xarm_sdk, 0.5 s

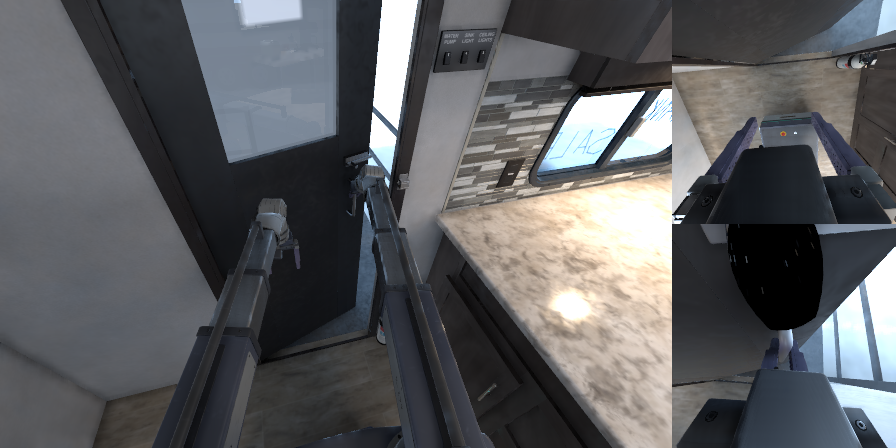R 890 -308 959, 64 1 -77, 1 -100 0, 14. L 637 3 903, 0 0 -100, 0 -100 0, 80. Camera 43 -20 1610, 72 -18 -67, -24 -97 0
right.set_servo_cartesian([890.0, -308.2, 958.7, 180.0, -40.1, 0.7])
right.set_gripper_position(147)
left.set_servo_cartesian([637.3, 3.5, 903.0, -180.0, 0.1, 0.0])
left.set_gripper_position(850)

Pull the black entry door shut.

right.set_servo_cartesian([787.8, -318.1, 958.4, 180.0, -40.0, -9.7])
right.set_gripper_position(5)
left.set_servo_cartesian([637.0, 3.4, 903.5, -179.9, 0.0, 0.0])
